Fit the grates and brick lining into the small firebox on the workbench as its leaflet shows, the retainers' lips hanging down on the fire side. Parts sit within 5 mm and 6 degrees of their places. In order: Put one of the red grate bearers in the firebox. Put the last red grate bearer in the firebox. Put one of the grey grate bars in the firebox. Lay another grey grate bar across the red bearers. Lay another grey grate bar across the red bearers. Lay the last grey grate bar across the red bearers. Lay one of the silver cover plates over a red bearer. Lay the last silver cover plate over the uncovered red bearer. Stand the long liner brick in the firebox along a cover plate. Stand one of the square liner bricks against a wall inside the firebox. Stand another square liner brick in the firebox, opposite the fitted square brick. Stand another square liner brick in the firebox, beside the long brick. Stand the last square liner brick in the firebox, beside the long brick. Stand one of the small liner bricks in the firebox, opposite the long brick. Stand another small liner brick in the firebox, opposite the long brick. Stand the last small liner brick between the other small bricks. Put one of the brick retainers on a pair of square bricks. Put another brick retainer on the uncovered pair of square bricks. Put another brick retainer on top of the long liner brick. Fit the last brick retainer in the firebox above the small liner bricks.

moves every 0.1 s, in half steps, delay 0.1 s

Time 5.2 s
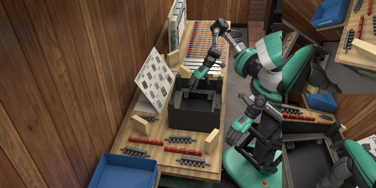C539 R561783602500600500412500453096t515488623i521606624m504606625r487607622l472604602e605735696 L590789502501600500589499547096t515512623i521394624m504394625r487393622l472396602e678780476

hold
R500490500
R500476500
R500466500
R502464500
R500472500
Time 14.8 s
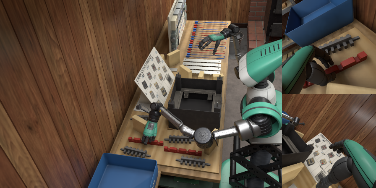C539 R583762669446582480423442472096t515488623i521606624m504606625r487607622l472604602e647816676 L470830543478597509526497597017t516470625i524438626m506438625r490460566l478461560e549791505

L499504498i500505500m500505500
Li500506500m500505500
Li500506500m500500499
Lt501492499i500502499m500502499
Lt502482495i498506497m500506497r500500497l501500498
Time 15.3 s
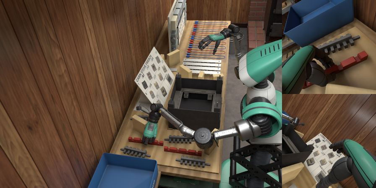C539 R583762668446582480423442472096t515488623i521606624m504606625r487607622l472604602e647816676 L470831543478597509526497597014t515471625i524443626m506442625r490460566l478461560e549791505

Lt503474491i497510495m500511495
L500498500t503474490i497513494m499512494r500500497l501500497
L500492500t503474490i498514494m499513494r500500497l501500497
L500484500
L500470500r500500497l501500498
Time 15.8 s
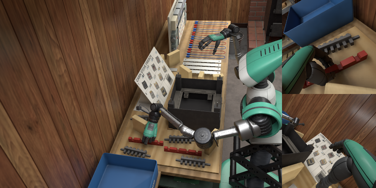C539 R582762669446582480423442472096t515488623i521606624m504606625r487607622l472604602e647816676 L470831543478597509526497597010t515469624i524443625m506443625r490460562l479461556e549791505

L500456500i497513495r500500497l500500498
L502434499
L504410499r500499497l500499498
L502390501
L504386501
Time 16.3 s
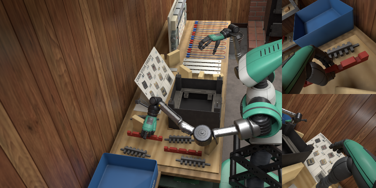C539 R582762669446582480423442472096t515488623i521606624m504606625r487607622l472604602e647816676 L470812543478597509526497597010t515468624i524443625m507443626r490459558l479460553e548784506

L506384500500504500500m498514493r500499499l500499499e495438505
L509382502500508500500e499424498
L518384506500512500500e505414488
L530388513500516500500r499499499l500499499e510410483
L546398519500522500500e514416474
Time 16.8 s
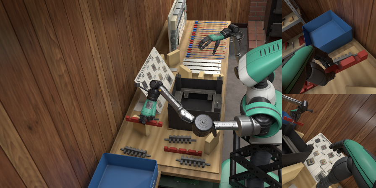C539 R582762669446582480423442472096t515488623i521606624m504606625r487607622l472604602e647816676 L472786544479597511532497595010t515468624i524443626m506443625r490458557l478459552e548769506

L558406526502526499500e518424466
L572420531502530499500e522436463
L581436535502534499500e520450464
L587450540500538500500e523454461
L592462542502540499500e527450462
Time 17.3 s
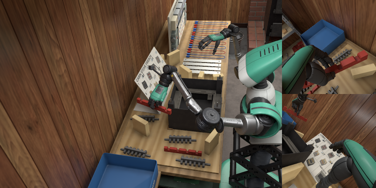C539 R582762669446582480423442472096t515488623i521606624m504606625r487607622l472604602e647816676 L490766552482597517556496583010t515468624i524443626m506443625r490458556l478458551e552751498

L596476543501540498500e530450465
L596486543501540498500e533450469
L594490546501542498500e534452473
L594496546501542498500e526468479
L594496544501540498500e513486486
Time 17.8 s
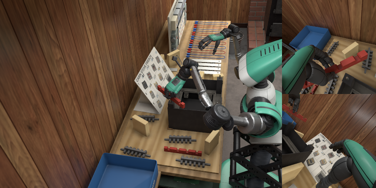C539 R582762669446582480423442472096t515488623i521606624m504606625r487607622l472604602e647816676 L514763564490597522582495557010t515469624i524443626m506443625r490458556l478458551e560738489

L594496546501540498500e507494494
L594496546501542498500e504496499
L594498546499542498500e501496504
L593500546500542500500e499496511
L594506546501540498500e497498511
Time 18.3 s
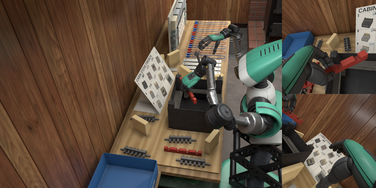C539 R582762669446582480423442472096t515488623i521606624m504606625r487607622l472604602e647816676 L539763576500597524597495524010t515468624i524443626m506443625r490458556l478458551e562735487

L593514546501540498500e496498517
L590520545501540498500e494500518
L588534543501540498500e491504521
L580548539501536498500e484514525
L562568531501530498500e475530525
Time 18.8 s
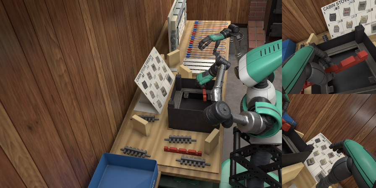C539 R583762669446582480423442472096t515488623i521606624m504606625r487607622l472604602e647816676 L563771588509597523599494488010t515469624i524443626m506443625r490458556l478458551e561735492

L543586522501522498500
L521592511502512499500
L507584502
L501566498
L501548498
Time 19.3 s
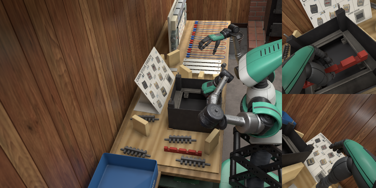C539 R582762669446582480423442472096t515488623i521606624m504606625r487607622l472604602e647816676 L571794592512597522596493475010t515468624i524443626m506443625r490458556l478458551e555743496

L500524500500500500500
hold
hold
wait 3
L499494498m500514492r500499499
hold
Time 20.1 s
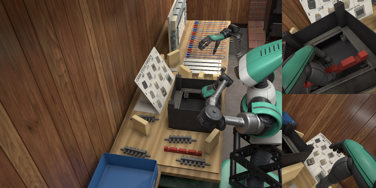C539 R583762669446582480423442472096t515488623i521606624m504606625r487607622l472604602e647816676 L571799592513597522596493475010t515468624i524443626m506443625r490458556l478458551e554746497

L501494498
L502494499
hold
L500496500499500498500
L500502500496498493500
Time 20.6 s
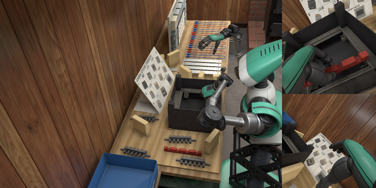C539 R583762669446582480423442472096t515488623i521606624m504606625r487607622l472604602e647816676 L571798592513597522597493475010t515469624i524444625m509443625r490457556l478458551e554746497

L498508501492498486500t504474490e497506505
L496512501491498482500e497506505
L496512501491498482500
L498510501492498486500
L498510501495498487500
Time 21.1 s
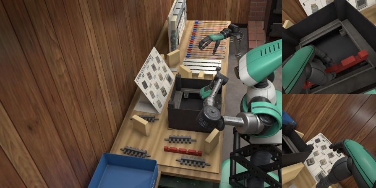C539 R583762669446582480423442472096t515488623i521606624m504606625r487607622l472604602e647816676 L571802592525596515595479478010t516469624i524443625m509443625r490457556l478458551e553748498

L498516501
L500526500
L502530499
L502526499
L499520498
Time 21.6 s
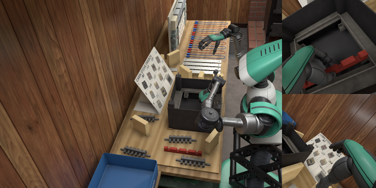C539 R583762669446582480423442472096t515488623i521606624m504606625r487607622l472604602e647816676 L571809592529595514594474478010t516469624i524443625m509443625r490457556l478458551e551752499

L498514499
L494506502
L492500502
L496500501502500508500
L503502497504500514500m497515492
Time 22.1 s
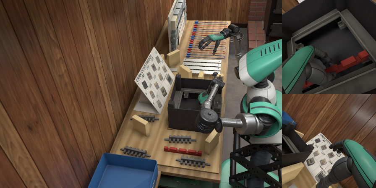C539 R583762669446582480423442472096t515488623i521606624m504606625r487607622l472604602e647816676 L570812592529595514594475478010t516469624i524444625m509443625r490457556l478458551e551754499

L508502498504500515500
L506500498504500514500e504486507
L504498499503500510500
hold
hold
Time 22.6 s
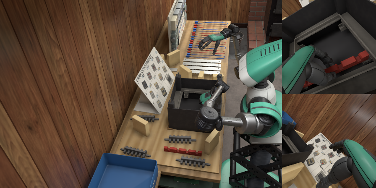C539 R583762669446582480423442472096t515488623i521606624m504606625r487607622l472604602e647816676 L570814592518597517597486478010t516469625i524444625m510444625r490457556l478458551e551752501

hold
Lt504474490i497512495m495515491
hold
L501498498
hold
hold
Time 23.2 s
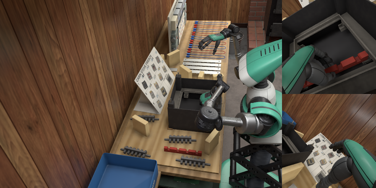C539 R583762669446582480423442472096t515488623i521606624m504606625r487607622l472604602e647816676 L570814592518597517596486478010t515469624i524444625m505443625r490457556l478458551e551752501

Lt506474490m500514492
hold
L500500500t504480493i498509496m500511494
L498498501t501493498i499503499m501504498
L498492501t500501500i500499500m501500500
L500474500t500501500i500499500m500499500
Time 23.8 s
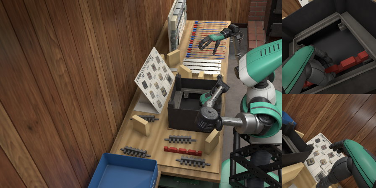C539 R583762669446582480423442472096t515488623i521606624m504606625r487607622l472604602e647816676 L570814592518597517596486477011t515469625i524443625m505443625r490457556l478458551e551752501

L504454499t500501500i500498500m499498500
L501432498t500501500i500497500m499497500
L499416496498502501500t500503500i500492500m500493500r500501502l500501501e514464484
L493404487498510501500t500501500m501494500r500502506l501502505e519466470
L483402473498520501500m502496500r500501504l500502504
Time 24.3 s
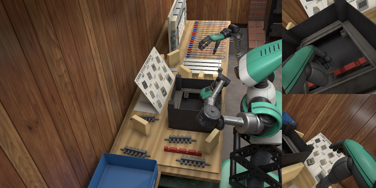C539 R583762669446582480423442472096t515488623i521606624m504606625r487607622l472604602e647816676 L570800592518597517596486477018t515472625i524439625m504439625r490457556l478458551e553747499

L470418454497532503500r500501507l500500504
L457436437495542505500l501501504
L452462426495548505500r500501505l501501504
L451478424495550505500r500500502
L449492422496550507500r500500501e531546413
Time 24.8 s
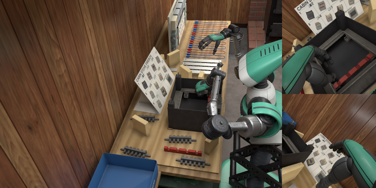C539 R583762669446582480423442472096t515488623i521606624m504606625r487607622l472604602e647816676 L562781579518598508586488450023t515472625i524434625m506435625r490460565l479461558e558749480

L449498422498550507500e538542422
L451504422498550507500
L451508422498552509500
L449508422498552509500
L448508420498550509500
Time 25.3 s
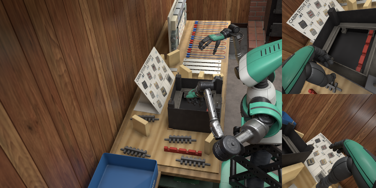C539 R583762669446582480423442472096t515488623i521606624m504606625r487607622l472604602e647816676 L549781558514599499555491417023t515472625i524434625m506435625r490460566l479461559e567761460

L448510420500550506500
L448510420500550508500
L451514422500550508500
L451518422502550508500
L451528424502550506500
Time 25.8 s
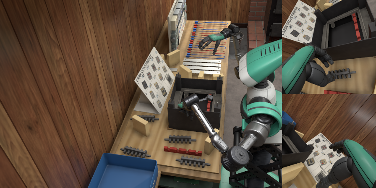C539 R583762669446582480423442472096t515488623i521606624m504606625r487607622l472604602e647816676 L535784537505600495513494401023t515472625i524434625m506435625r490460566l479461559e575768452

L454536425502548506500e505508495
L465552443502538506500
L476564463501526504500
L487564483501514502500
L496552493
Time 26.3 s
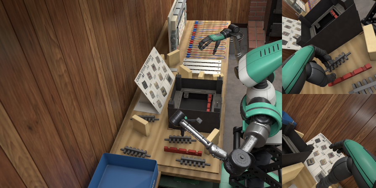C539 R583762669446582480423442472096t515488623i521606624m504606625r487607622l472604602e647816676 L524796520499600497477497403023t515472625i524434625m506435625r490460566l479461559e577772450

L500528500
hold
hold
hold
hold
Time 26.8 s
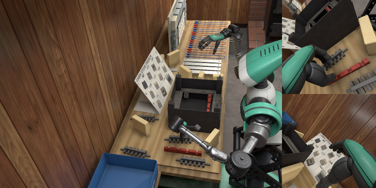C539 R583762669446582480423442472096t515488623i521606624m504606625r487607622l472604602e647816676 L524803520499600497475497403023t515472625i524434625m506435625r490460566l479461559e578774449

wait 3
L500532500500502500500
L498570501
L498596501
L498600499
L500584500500502500500
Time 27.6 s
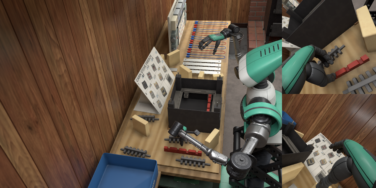C539 R583762669446582480423442472096t515488623i521606624m504606625r487607622l472604602e647816676 L523818520499600497474497404023t515472625i524434625m506435625r490460566l479461559e579778448

L502560499
L502538499
L500522500e502498499
L500510500e500494500
L500502500
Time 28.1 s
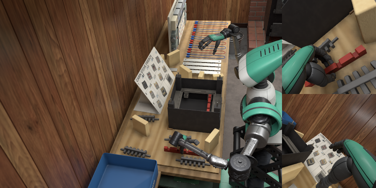C539 R583762669446582480423442472096t515488623i521606624m504606625r487607622l472604602e647816676 L523830520499600497473497404023t515472625i524434625m506435625r490460566l479461559e579779448

hold
hold
Lt500496500i500503500m500502500
Lt500494500i500505500m500505500
Lt500494500i500505500
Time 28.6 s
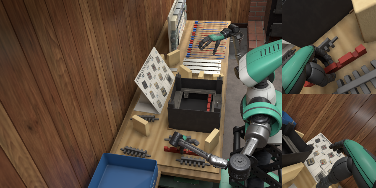C539 R583762669446582480423442472096t515488623i521606624m504606625r487607622l472604602e647816676 L523831520499600497473497404020t515471625i524436625m506436625r490460566l479461559e579779448

Lt500494500i500501500m500500499
Lt500495500m500499500
Lt500495498i499504499m500503499
Lt501487495i498510497m500509497r500500498l500499499
Lt502479491i498514495m499514494r500500497l501500497
Lt503476490i498515495m499514494l501499497
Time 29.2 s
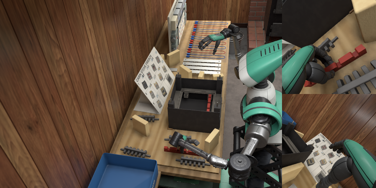C539 R583762669446582480423442472096t515488623i521606624m504606625r487607622l472604602e647816676 L523830520499600497473497404012t515465624i524438626m507437625r490460566l479461559e579779448

L500492500r500500497
L500484500r500500497l501500498
L500472500l500500498
L502458499r500500497l500500498
L502432501
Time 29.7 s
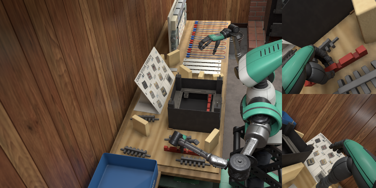C539 R582762668446582480423443472096t515488623i521606624m504606625r487607622l472604602e647816676 L523828520499600497473497404011t515465624i525439625m506439625r490460561l479460555e579778448

L502410501r500499497l500499498
L501392502500498500500
L501386502500496500500
L502382508500492500500r500499498l500499498
L504384515500488500500e485472512
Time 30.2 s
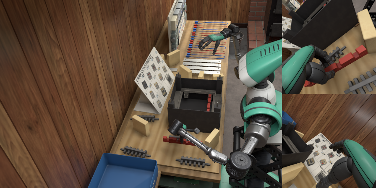C539 R582762668446582480423442472096t515488623i521606624m504606625r487607622l472604602e647816676 L523803520499600497475497403010t515465624i525439625m506439625r490459558l478459552e577774450

L506388530502480499500e483468515
L507396544504472499500r499498499
L509412560504464499500
L513426573504460499500
L513446583506456500500
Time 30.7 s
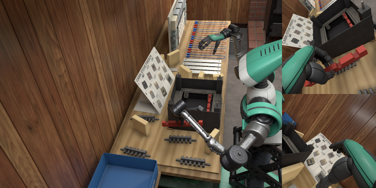C539 R583762668446582480423442472096t515488623i521606624m504606625r487607622l472604602e647816676 L524779529500600498495498400010t515465624i525439625m506439625r490457556l478458551e573767453

L514464587506452500500
L515478589506450500500
L516488593507450502500e478476526
L516494593507450504500e479470532
L516496593507450504500e476464541
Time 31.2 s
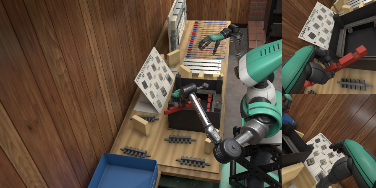C539 R582762669446582480423443472096t515488623i521606624m504606625r487607622l472604602e647816676 L528771552499600503537503407010t515465624i525439625m506439625r489457556l478458551e567762460

L516500593505450503500
L516498593505450503500
L516502593505450505500
L516506593504450507500
L516514593503452505500
